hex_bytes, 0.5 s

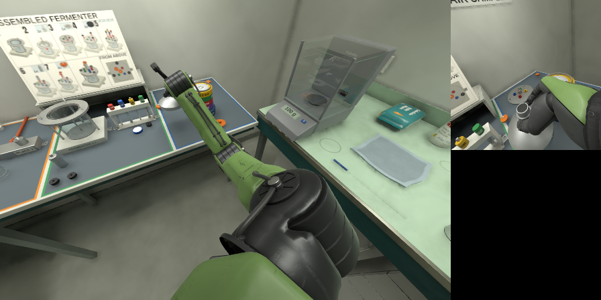R -242 345 630, -69 64 33, 44 0 90, 17, tips 15 24 124, 15 67 125, 6 44 63, -10 42 56. Base. Camera 517, 0 75 66, 100 0 0

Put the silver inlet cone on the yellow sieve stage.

A2ABCC3E76797FF952FBD800800800800800800800800800800800800800800800
